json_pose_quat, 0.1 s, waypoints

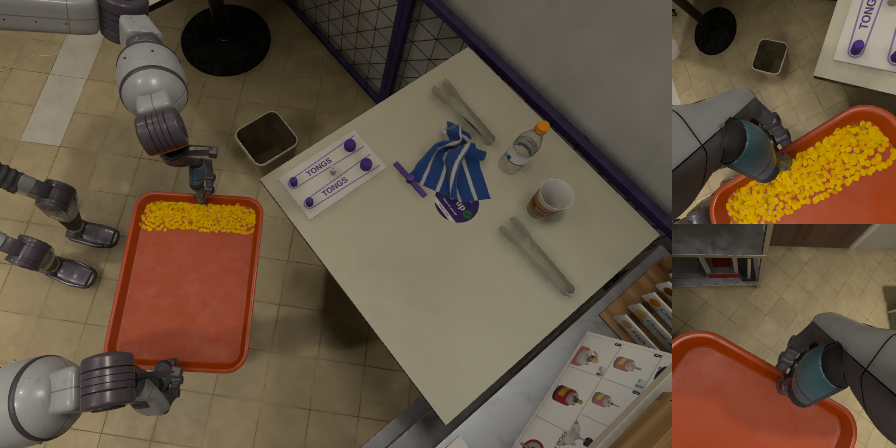R 811 -293 863, -11 56 -82, 15 -80 -57, 0, tips 22 55 151, 33 76 153, 9 74 153. L 733 102 863, 11 -57 -81, 15 -80 58, 0, tips 22 -55 151, 33 -74 154, 8 -73 153. Base. Camera 1131 -240 1884, -5 33 -94, 97 25 3
{"right": {"position": [0.811, -0.293, 0.863], "rotation": [0.300, -0.949, -0.090, 0.031], "gripper": 0.000, "thumb": [0.022, 0.055, 0.151], "index": [0.033, 0.076, 0.153], "middle": [0.009, 0.074, 0.153]}, "left": {"position": [0.733, 0.102, 0.863], "rotation": [0.306, 0.948, 0.089, 0.028], "gripper": 0.000, "thumb": [0.022, -0.055, 0.151], "index": [0.033, -0.074, 0.154], "middle": [0.008, -0.073, 0.153]}, "base": [0.000, 0.000, 0.000]}

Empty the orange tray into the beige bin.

{"right": {"position": [0.811, -0.297, 0.863], "rotation": [0.299, -0.949, -0.091, 0.029], "thumb": [0.023, 0.074, 0.143], "index": [0.031, 0.064, 0.149], "middle": [0.008, 0.064, 0.148]}, "left": {"position": [0.733, 0.103, 0.863], "rotation": [0.305, 0.948, 0.086, 0.024], "thumb": [0.024, -0.075, 0.142], "index": [0.032, -0.063, 0.150], "middle": [0.008, -0.065, 0.149]}, "base": [-0.010, 0.015, -0.019]}
